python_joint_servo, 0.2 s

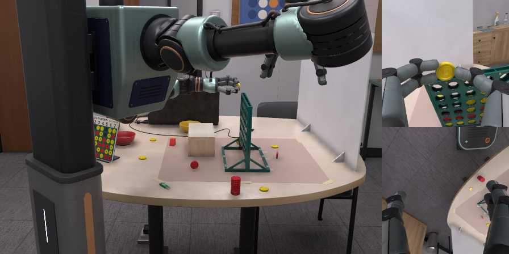R joints 32 96 133 -64 109 136, 305 -366 431, 0 0 -100, 0 100 0, 126, tips 0 -75 146, 12 74 147, -12 74 147. L joints 31 6 73 82 -53 6, 730 107 289, 66 -75 -4, -74 -63 -24, 23, tips 0 22 130, 12 -17 130, -12 -19 131. Torso joints 698. Base. Camera -533 -831 570, 69 66 -28, 69 -72 0
right.servo_j([0.556, 1.671, 2.321, -1.109, 1.905, 2.371])
right.gripper.move(0.126)
right.move_thumb(0.000, -0.075, 0.146)
right.move_index(0.012, 0.074, 0.147)
right.move_middle(-0.012, 0.074, 0.147)
left.servo_j([0.545, 0.105, 1.273, 1.423, -0.921, 0.104])
left.gripper.move(0.023)
left.move_thumb(0.000, 0.022, 0.130)
left.move_index(0.012, -0.017, 0.130)
left.move_middle(-0.012, -0.019, 0.131)
torso.move(0.698)
base.move(0.000, 0.000, 0.000)

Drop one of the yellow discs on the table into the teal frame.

right.servo_j([0.549, 1.688, 2.321, -1.103, 1.890, 2.364])
left.servo_j([0.569, 0.049, 1.199, 1.443, -0.880, 0.037])
left.gripper.move(0.008)
left.move_thumb(0.000, 0.016, 0.128)
left.move_index(0.012, -0.014, 0.129)
left.move_middle(-0.012, -0.015, 0.128)
